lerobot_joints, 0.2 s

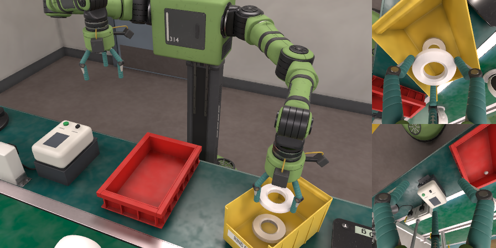R joints 105 38 -82 104 -74 103 -111, 440 -134 291, 0 0 -100, 0 100 0, 102. L joints 85 44 -84 42 85 -90 -31, 582 439 132, -1 0 -100, 49 87 0, 87. Torso joints 671. Camera 1190 450 760, -75 -31 -58, -39 92 0
{"right_j1.pos": 104.7, "right_j2.pos": 37.6, "right_j3.pos": -82.1, "right_j4.pos": 103.7, "right_j5.pos": -74.3, "right_j6.pos": 103.3, "right_j7.pos": -111.2, "right_grip.pos": 100, "left_j1.pos": 85.5, "left_j2.pos": 43.9, "left_j3.pos": -83.6, "left_j4.pos": 42.3, "left_j5.pos": 85.4, "left_j6.pos": -90.2, "left_j7.pos": -31.2, "left_grip.pos": 86, "t1.pos": 671.3}

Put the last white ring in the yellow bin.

{"right_j1.pos": 104.8, "right_j2.pos": 37.6, "right_j3.pos": -82.0, "right_j4.pos": 103.6, "right_j5.pos": -74.2, "right_j6.pos": 103.4, "right_j7.pos": -111.2, "right_grip.pos": 100, "left_j1.pos": 80.1, "left_j2.pos": 42.6, "left_j3.pos": -84.4, "left_j4.pos": 39.9, "left_j5.pos": 86.2, "left_j6.pos": -83.9, "left_j7.pos": -32.2, "left_grip.pos": 76, "t1.pos": 670.5}
